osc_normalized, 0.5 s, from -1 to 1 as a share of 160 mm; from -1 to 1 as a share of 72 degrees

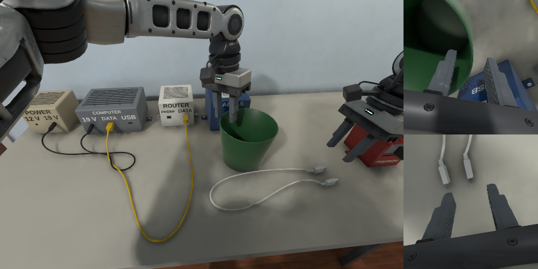R 502 -245 875, -11 23 -97, 90 44 0, 41. L 533 41 914, -6 -11 -99, 49 86 -12, 36. Base. Head 12 41. Camera 123 18 1196, 74 16 -65, 21 -98 0

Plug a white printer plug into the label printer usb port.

[0.000, 0.000, 0.000, 0.000, 0.000, 0.000, 0.26, 0.002, -0.003, -0.023, 0.000, 0.000, 0.000, 0.41, 0.000, 0.000, 0.000, 0.000, 0.000]
